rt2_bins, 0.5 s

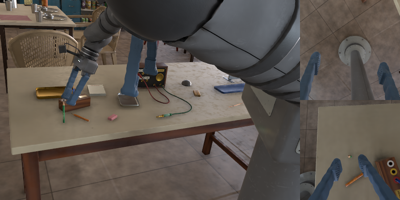R 665 -265 97, 32 27 -91, 64 -77 0, 37. L 383 72 336, 0 0 -100, -20 -98 0, 124. Camera 333 629 545, 4 -91 -42, -99 -10 11

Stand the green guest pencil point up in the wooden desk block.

0 137 136 105 129 126 128 179 128 128 128 128 128 128 0
